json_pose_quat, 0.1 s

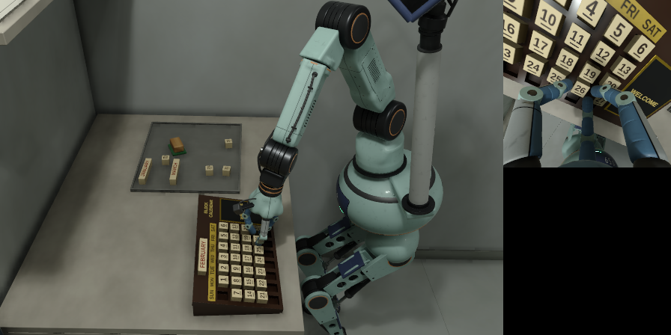R 340 275 54, 17 0 -99, 0 -100 0, 25, tips 0 -33 147, 11 9 147, -12 8 147. Base. Camera 443 1186 960, -7 -80 -60, -100 7 2
{"arm": {"position": [0.340, 0.275, 0.054], "rotation": [0.000, -0.996, 0.002, -0.084], "gripper": 0.025, "thumb": [0.000, -0.033, 0.147], "index": [0.011, 0.009, 0.147], "middle": [-0.012, 0.008, 0.147]}, "base": [0.000, 0.000, 0.000]}

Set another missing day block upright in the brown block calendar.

{"arm": {"position": [0.339, 0.274, 0.066], "rotation": [-0.001, -0.996, 0.000, -0.085], "gripper": 0.033, "thumb": [0.000, -0.041, 0.149], "index": [0.010, 0.011, 0.147], "middle": [-0.013, 0.012, 0.148]}}
